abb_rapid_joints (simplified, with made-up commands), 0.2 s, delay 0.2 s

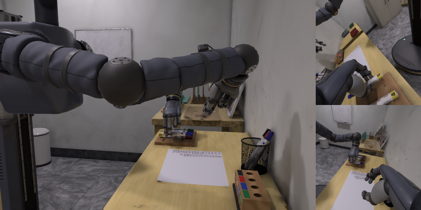R joints 77 27 -68 64 118 -81 -32, 566 -59 203, -42 20 -88, 28 96 9, 28, tips 15 25 124, 23 68 125, 6 68 125, -10 40 66, -21 39 59. L joints 25 44 -22 105 85 -91 -64, 443 223 56, 5 -1 -100, 12 99 0, 10, tips 15 -31 124, 24 -57 125, 5 -57 125, -10 -40 58, -22 -40 53. Torso joints 625. Base. Camera 473 -867 354, -7 98 -16, 100 7 0
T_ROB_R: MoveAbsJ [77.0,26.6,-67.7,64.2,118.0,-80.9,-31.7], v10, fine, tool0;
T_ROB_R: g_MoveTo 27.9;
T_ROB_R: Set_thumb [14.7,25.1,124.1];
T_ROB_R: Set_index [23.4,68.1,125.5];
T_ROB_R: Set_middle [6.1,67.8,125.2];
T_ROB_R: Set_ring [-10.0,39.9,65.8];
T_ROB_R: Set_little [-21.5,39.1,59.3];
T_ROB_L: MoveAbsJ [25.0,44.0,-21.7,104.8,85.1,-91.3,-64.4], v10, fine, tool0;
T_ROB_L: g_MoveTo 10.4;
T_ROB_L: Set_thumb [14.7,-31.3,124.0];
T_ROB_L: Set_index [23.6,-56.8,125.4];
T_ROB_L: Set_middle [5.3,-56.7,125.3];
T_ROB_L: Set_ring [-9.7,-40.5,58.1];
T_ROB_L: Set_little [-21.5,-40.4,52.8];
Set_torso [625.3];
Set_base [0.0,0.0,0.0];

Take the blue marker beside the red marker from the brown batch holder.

T_ROB_R: MoveAbsJ [77.0,26.6,-67.7,64.1,118.0,-80.9,-31.7], v10, fine, tool0;
T_ROB_R: g_MoveTo 28.2;
T_ROB_R: Set_thumb [14.8,24.9,124.1];
T_ROB_R: Set_index [23.4,68.3,125.5];
T_ROB_R: Set_middle [6.0,68.0,125.2];
T_ROB_R: Set_little [-20.9,39.3,58.5];
T_ROB_L: MoveAbsJ [23.2,38.1,-22.6,114.5,76.1,-81.9,-68.3], v300, fine, tool0;
T_ROB_L: g_MoveTo 0.0;
T_ROB_L: Set_thumb [16.9,-51.9,116.9];
T_ROB_L: Set_index [21.7,-46.1,121.5];
T_ROB_L: Set_middle [5.5,-46.6,120.3];
T_ROB_L: Set_ring [-9.8,-41.3,57.0];
T_ROB_L: Set_little [-21.5,-41.6,50.6];
